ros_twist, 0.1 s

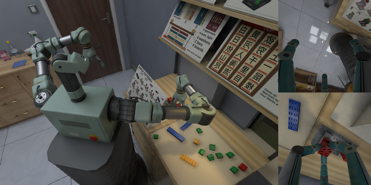R 392 -467 79, -1 0 -100, 80 61 0, 26, tips 0 -18 144, 21 9 145, -21 9 146. L 483 181 336, 0 0 -100, 0 -100 0, 142, tips 0 82 147, 71 -41 147, -71 -41 147. Base. Camera -359 -390 944, 69 20 -70, 20 -98 -8

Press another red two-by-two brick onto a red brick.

right_twist: {linear: {x: 0.000, y: 0.000, z: 0.000}, angular: {x: 0.00, y: 0.00, z: 0.00}}
right_gripper: {position: 0.012}
right_thumb: {thumb_x: 0.000, thumb_y: 0.000, thumb_z: 0.000}
right_index: {index_x: 0.000, index_y: 0.000, index_z: 0.000}
right_middle: {middle_x: 0.000, middle_y: 0.000, middle_z: 0.000}
left_twist: {linear: {x: -0.003, y: 0.000, z: 0.002}, angular: {x: 0.00, y: 0.00, z: 0.00}}
left_gripper: {position: 0.142}
left_thumb: {thumb_x: 0.000, thumb_y: 0.000, thumb_z: 0.000}
left_index: {index_x: 0.000, index_y: 0.000, index_z: 0.000}
left_middle: {middle_x: 0.000, middle_y: 0.000, middle_z: 0.000}
cmd_vel: {linear: {x: 0.000, y: 0.000}, angular: {z: 0.00}}
